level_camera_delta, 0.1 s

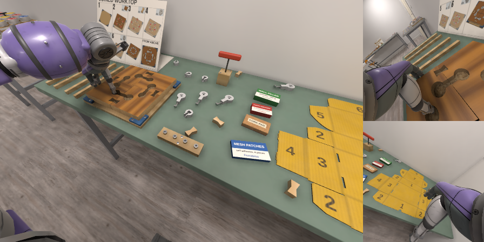R 448 95 -119, 0 100 0, 60 0 80, 96, tips 15 -12 123, 21 106 124, 4 106 125, -13 107 122. L -308 338 470, 0 100 -1, 88 0 -48, 76, tips 15 -3 124, 24 -94 125, 5 -94 125, -10 -43 56. Base. Head 27 49. Camera 378, 0 76 66, 100 0 0

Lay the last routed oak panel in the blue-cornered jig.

R500500500t500500500i500500500m500500500r500500500 L500500500500500500485t502462495i499521500m500519498r500500500 B500500500 E504500
